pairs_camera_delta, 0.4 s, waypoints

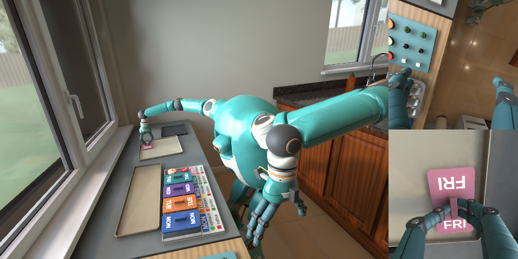R -372 109 1498, 7 94 33, -97 13 -19, 9, tips 0 -12 145, 12 13 146, -12 14 146. L 218 244 482, 11 94 33, 91 -22 34, 126, tips 0 83 141, 12 -82 142, -12 -82 142. Base. Camera 604, -9 -94 -34

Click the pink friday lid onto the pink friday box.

R: position x=-2 y=-37 z=-15 rotation rx=-0.3 ry=-0.4 rz=-0.2 grip=-9 thumb thumb_x=+0 thumb_y=+14 thumb_z=-6 index index_x=+0 index_y=-12 index_z=-5 middle middle_x=+0 middle_y=-10 middle_z=-4 | L: position x=+0 y=+0 z=+0 thumb thumb_x=+0 thumb_y=+0 thumb_z=+1 index index_x=+0 index_y=-1 index_z=+0 middle middle_x=+0 middle_y=-1 middle_z=+0 | base forward=+0 left=+0 turn_left=+0.0
